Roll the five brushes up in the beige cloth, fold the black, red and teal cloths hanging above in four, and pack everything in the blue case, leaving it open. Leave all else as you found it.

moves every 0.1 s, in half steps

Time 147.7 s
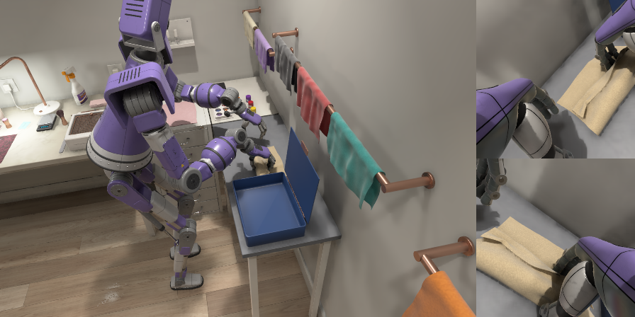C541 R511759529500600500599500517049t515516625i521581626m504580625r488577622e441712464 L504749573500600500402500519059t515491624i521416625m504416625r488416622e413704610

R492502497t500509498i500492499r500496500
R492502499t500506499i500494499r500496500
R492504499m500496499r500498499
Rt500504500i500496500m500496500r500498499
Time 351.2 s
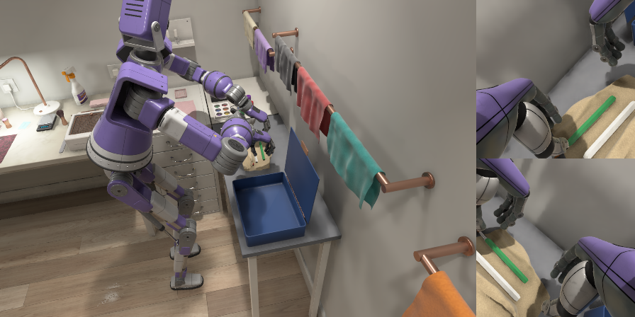C541 R511741531501600500594500533036t515521625i521572626m504573626r487573622e483676450 L511745570500600499401500514023t515473624i521435625m504435625r487435622e431686625

R501490456500492500500 L508514465500476500500t500496499i500503499m500502499
R501490456499492502500 L511512464500476500500t500498500i500501500m500501500
R502492458499494502500 L510514467500478500500t500497500i500501500m500501500
R502494465500494500500 L509516469500480500500t501494499i500503500m500502500
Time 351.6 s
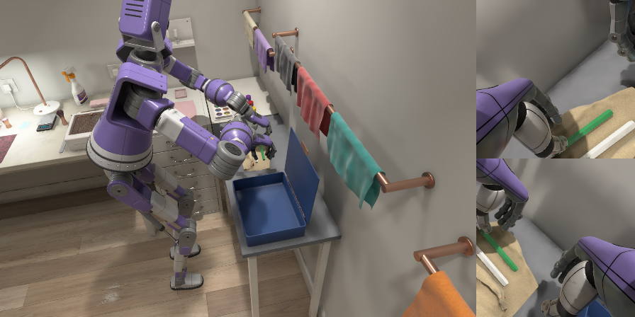C541 R512739522500600500593500538036t515521625i521572626m504573626r487573622e481672441 L513748564500600499400500497018t515470624i521437625m504436625r487435622e434692617

R501496475 L505520474503484499500t500500501i500499500m500499500e512518468
R499496485 L502522482503490499500t500502500m500499500
L502524488500496500500
L502528494t500501500
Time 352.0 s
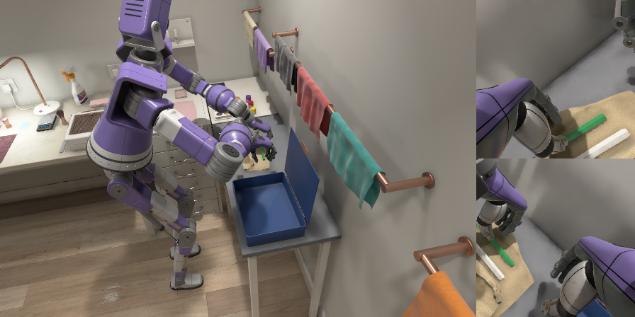C541 R512739519500600500592500539036t515521625i521572626m504573626r487573622e479670437 L514752560500600500400500491020t515470624i521436625m504436625r487435622e435696611

L502526494
L501524498
L501520498
L501518498
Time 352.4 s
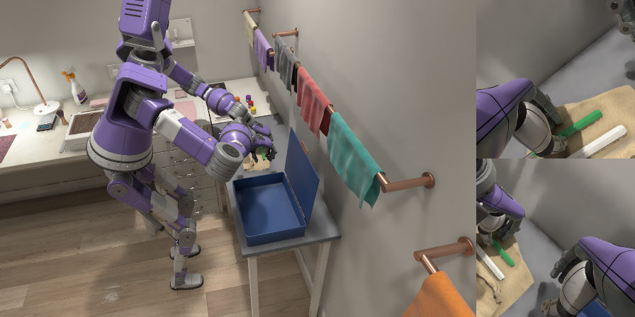C541 R512739520500600500592500539036t515521625i521572626m504573626r487573622e480670437 L514757559500600500400500491020t515471624i521435625m504436625r487435622e435697609

L501516498
L500514500
L500510500
L500506500
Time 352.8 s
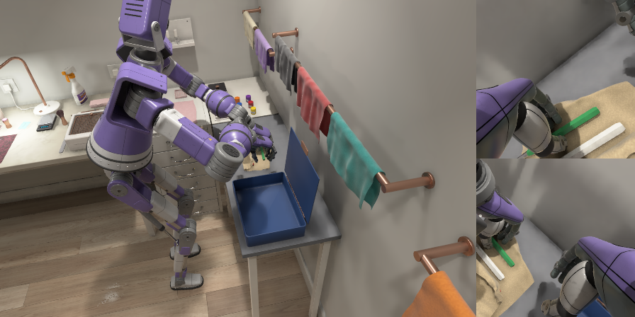C541 R512739520500600500592500539036t515521625i521572626m504573626r487573622e480670437 L514760559500600500400500491020t515471624i521435625m504436625r487435622e435698608

L499504502
hold
hold
hold
Lt500497500i500502500m500502500r500504500
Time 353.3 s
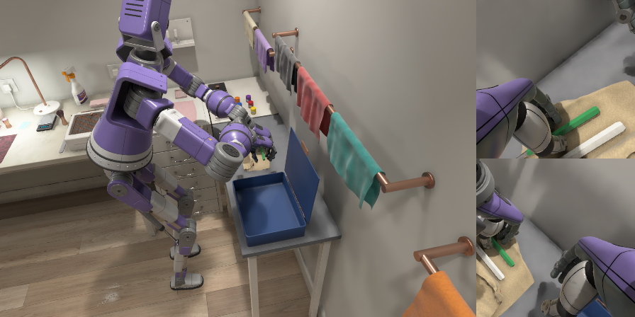C541 R512739520500600500592500539036t515521625i521572626m504573626r487573622e480670437 L514760559500600500400500491020t515471624i521436625m504436625r487435622e435698608

Lt500495500i500504500m500505500r500506500
Lt500495500i500504500r500506500
Lt500495500i500505500m500505500r500506500
Lt500495500i500505500m500505500r500506500
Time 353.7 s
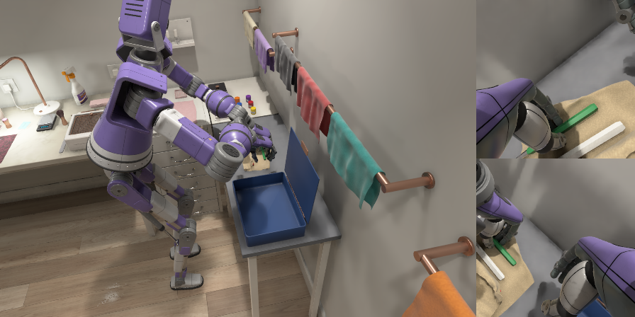C541 R512739520500600500592500539036t515521625i521572626m504573626r487573622e480670437 L514760559500600500400500491012t515467625i521439625m504440625r487441622e435698608

Lt500499500i500505500m500505500r500506500
Lt500495498i500502499m500502499
Lt500489497i500505498m500503499r500503499
Lt500486496i500506498r500503499
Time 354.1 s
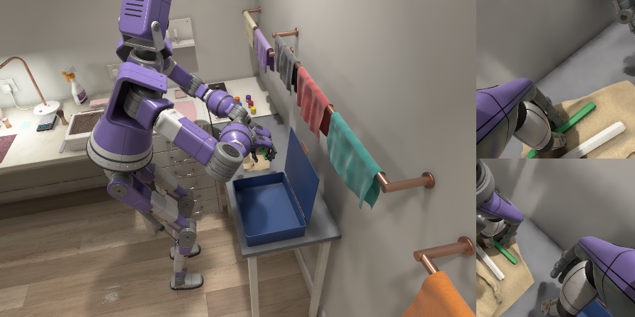C541 R512739520500600500592500539036t515521625i521572626m504573626r487573622e480670437 L514760560500600500400500491009t516466625i521442625m504443625r487447622e435698608

Lm501503499
hold
Lr501503499
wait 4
L501500498
L499500497
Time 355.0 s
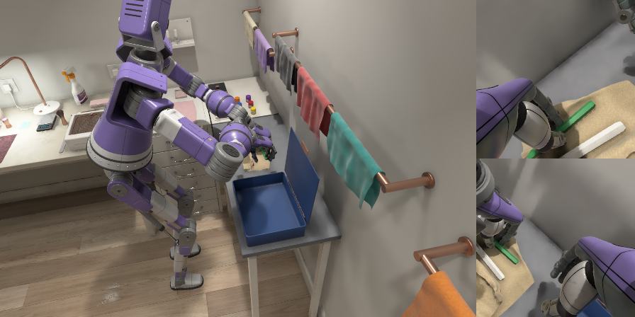C541 R512739520500600500592500539036t515521625i521572626m504573626r487573622e480670437 L514760559500600500400500491008t516466625i521442626m504443626r487447622e435698608

L498498495
L498496493
L496496488
L494496487
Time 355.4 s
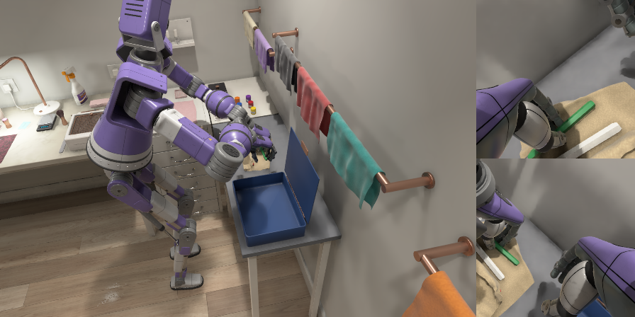C541 R512739520500600500592500539036t515521625i521572626m504573626r487573622e480670437 L514759558500600500400500491008t516466625i521442626m504444626r487447622e435698608

L492498487
L492500487
L493500485
L493500485
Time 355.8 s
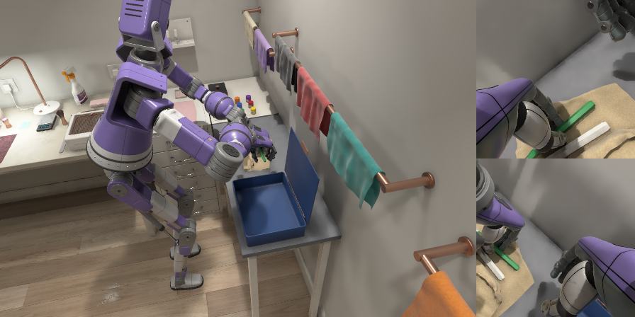C541 R512739520500600500592500539036t515521625i521572626m504573626r487573622e480670437 L512759555500600500400500491008t516466625i521442626m504444626r487447622e434699606

L492500487
L493502491
L492500493
L494500494
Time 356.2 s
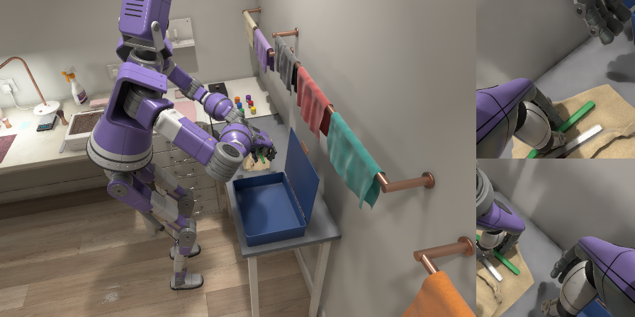C541 R512739520500600500592500539036t515521625i521572626m504573626r487573622e480670437 L511759553500600500400500491008t516466625i521442626m504444626r487447622e434700606

L494502494
hold
L497504497
hold
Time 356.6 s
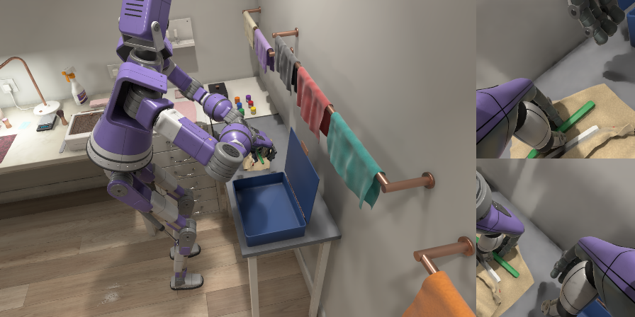C541 R512739520500600500592500539036t515521625i521572626m504573626r487573622e480670437 L510759552500600500400500491008t516466625i521442626m504444626r487447622e433701605

hold
hold
hold
hold
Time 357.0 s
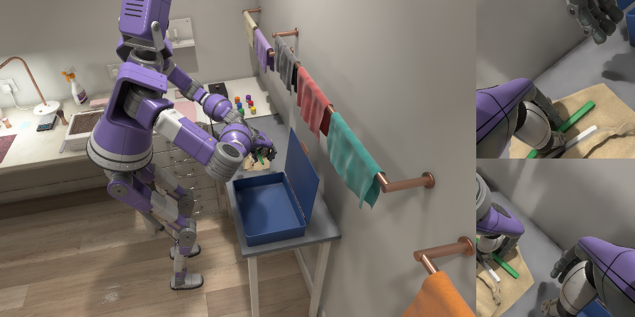C541 R512739520500600500592500539036t515521625i521572626m504573626r487573622e480670437 L509760552500600500400500491008t516466625i521442626m504444626r487447622e433701605

hold
Rt500502500i500498500m500498500r500498500 L502500501500506500500
Rt500505500i500494500m500494500r500494500 L502500501500512500500t500490497i500504498m500501499r500500499
Rt500505500 L504500501500514500500t499497498i500500499m500497499r500496499
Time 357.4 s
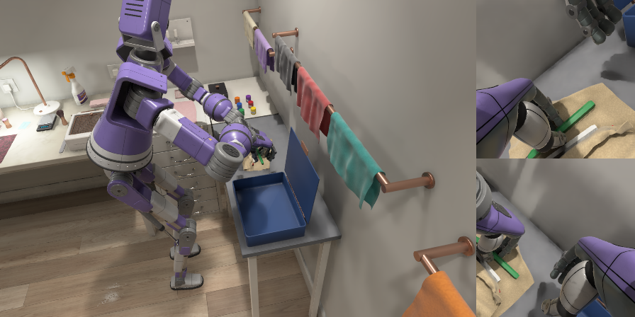C541 R512739520500600500592500539032t515523625i521570626m504570626r487570622e480670437 L510760552500600500400500495008t516466625i521442626m504443626r487447622e434700606

Rt500505499i500497499m500499499 L504500501500512500500t499503500i500495500m500493500r500493500
Rt500502500i500499500m500499500 L504500501500508500500t499505500i500495500m500493500r500490500
L504498501t499506500i500495500r500491500
L502496501t500503500i500498500r500495500e507494505
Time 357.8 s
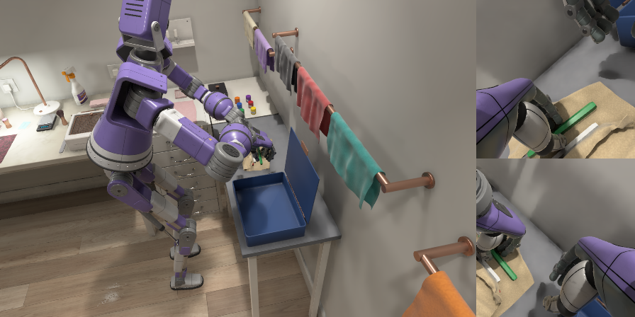C541 R512739520500600500592500539025t515527624i521567625m504567625r487567622e480670437 L510760552500600500400500501019t515470625i521436625m504436625r487437622e434699607

R500500500500498500500 L500494500
R499502502 L500488500
R499502504 L498486499
R492504510500498500500 L499482502
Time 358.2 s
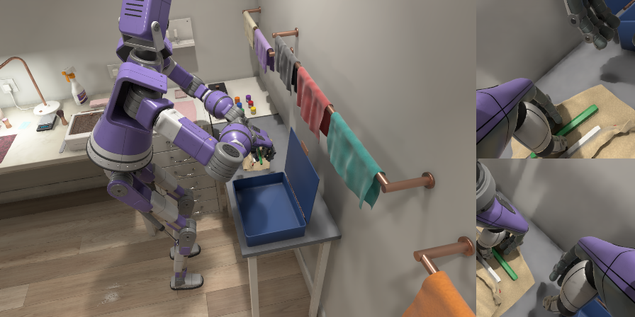C541 R511739520500600500592500540024t515527625i521566626m504567626r487567622e480670437 L510757552500600500400500501021t515471625i521435625m504435625r487435622e435698608

R488506515500496500500 L499480504500502500500
R484510520500494500500 L494478511500506500500
R486510522500494500500 L489480519500508500500
R483510524500494500500 L481480529500512500500
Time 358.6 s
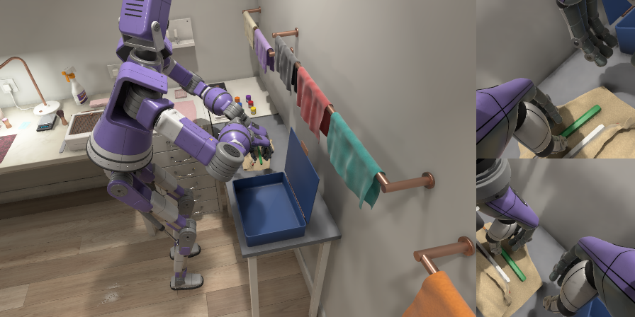C541 R509741524500600500590500543024t515527625i521566626m504567626r487567622e480672440 L509753554500600500400500505021t515471625i521435625m504435625r487435622e434696612

R483510524500494500500e506506519 L478482537500514500500
R484510522500494500500 L475482540500514500500
R486508522500494500500 L476482538500514500500
R484508520 L476482538499516502500
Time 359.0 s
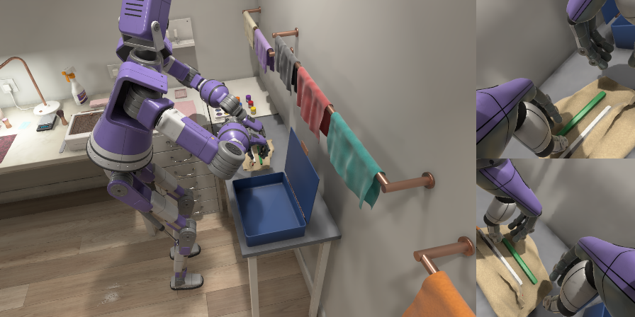C541 R505743528500600500588500547024t515527625i521566626m504567626r487567622e481674443 L504750562500600500401500514021t515471625i521435625m504435625r487435622e429691621

R487508519500496500500 L477482541499516502500
R491506514 L478482539500514500500
R495504509500498500500 L479484535500512500500
L485488524500510500500
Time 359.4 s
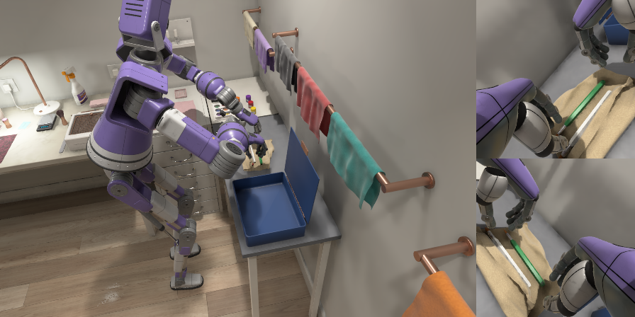C541 R503744531500600500587500548024t515527625i521566626m504567626r487567622e481676446 L500746570500600500403500524021t515471625i521435625m504435625r487435622e424684629

L490492516
L495498507
hold
hold
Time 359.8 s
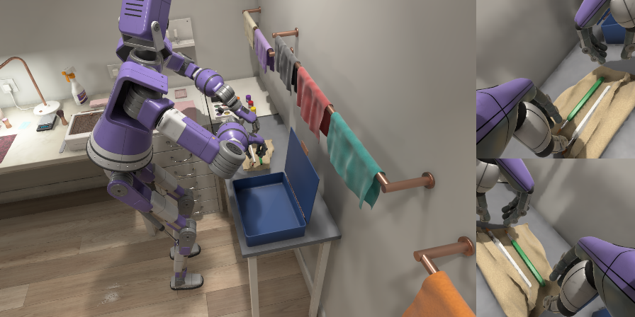C541 R503744531500600500587500549024t515527625i521566626m504567626r487567622e481676446 L499745572500600500404500527021t515471625i521435625m504435625r487435622e423682631

R498504499500504500500 L497502501500498500500t500502500i500498500m500498500r500498500
R496508501500508500500 L494504504500494500500
R491514501500516500500 L490510509500488500500e493502502
R490518503500522500500 L486514510500482500500
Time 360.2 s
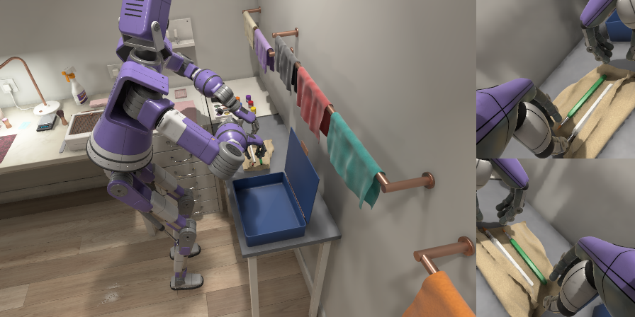C541 R502746531500600500591500542024t515527625i521566626m504567626r487567622e480678447 L497746573500600500402500521024t515473625i521434625m504433625r487433622e422682631

R489524502500526500500 L483516513500478500500
R489524502500526500500e491526524 L481516512500476500500
R489522502500520500500 L483518513500476500500
R493520502500512500500 L485518512500478500500
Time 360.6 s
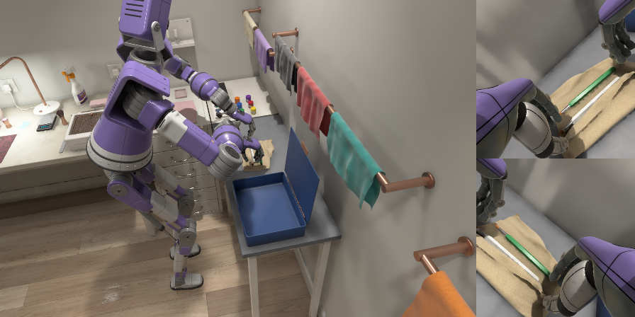C541 R500750532500600500596500527024t515527625i521566626m504567626r487567622e478683451 L494750576500600500400500505024t515473625i521433625m504433625r487433622e418684631

R496520501500506500500 L488518509500484500500
R500520500 L492518505500490500500
R500520500 L495520502
R500518500 L497520501
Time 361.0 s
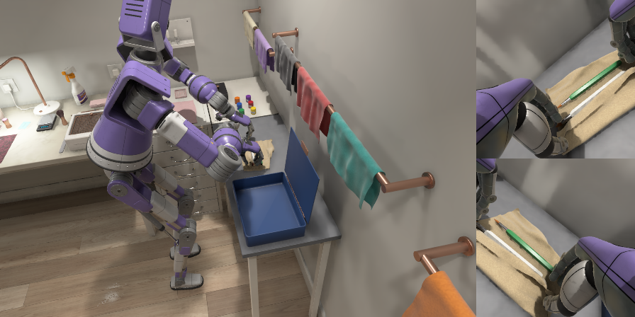C541 R500754532500600500597500525024t515527625i521566626m504567626r487567622e477685452 L492754577500600500400500498024t515473625i521433625m504433625r487433622e416687629

R498512499 L497520501
R500508500 L499516502
L500512500
L500508500
